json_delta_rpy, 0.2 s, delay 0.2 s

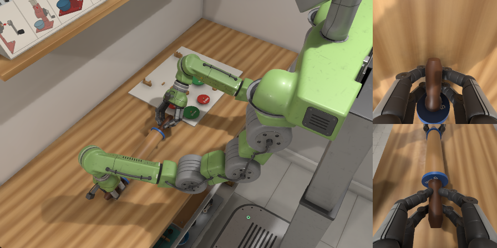R 518 67 91, 4 62 -78, 100 1 5, 8, tips 20 -10 146, 18 14 145, -18 11 147, -18 -10 146. L 522 385 14, 1 -18 -98, 100 -1 1, 0, tips 18 6 142, 18 -5 142, -18 -5 145, -18 5 145. Base. Camera -80 832 1171, 36 -56 -74, -83 -55 1

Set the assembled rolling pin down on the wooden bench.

{"right": {"grip": 0.00}, "left": {"position": {"x": 0.4, "y": 0.1, "z": 0.9}, "thumb": {"thumb_x": 0.0, "thumb_y": 1.2, "thumb_z": 1.3}, "index": {"index_x": 0.0, "index_y": 0.1, "index_z": 2.0}, "middle": {"middle_x": 0.0, "middle_y": -3.0, "middle_z": 2.7}, "ring": {"ring_x": 0.0, "ring_y": 2.7, "ring_z": 3.2}}}
